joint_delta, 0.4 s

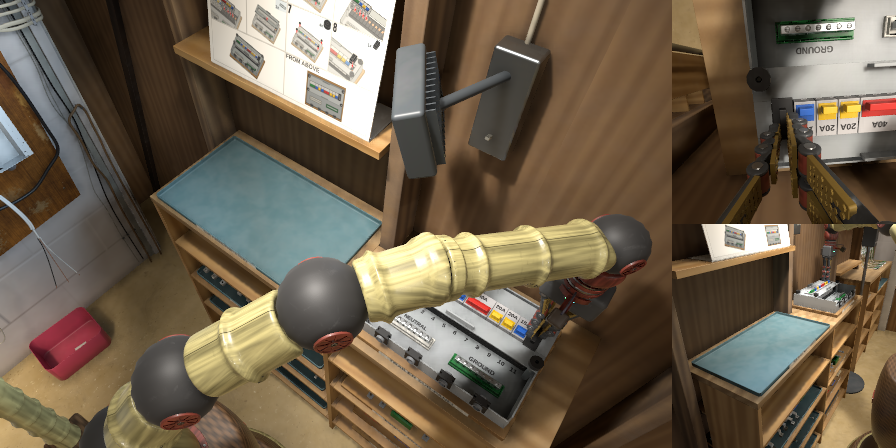R joints 42 36 14 50 2 81 -36, 592 -482 105, 1 4 -100, 10 99 4, 7. Torso joints 14. Base. Camera 67 -388 919, 51 35 -79, 55 -83 -1

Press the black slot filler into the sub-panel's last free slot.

R501491502506502497499493 B500500500
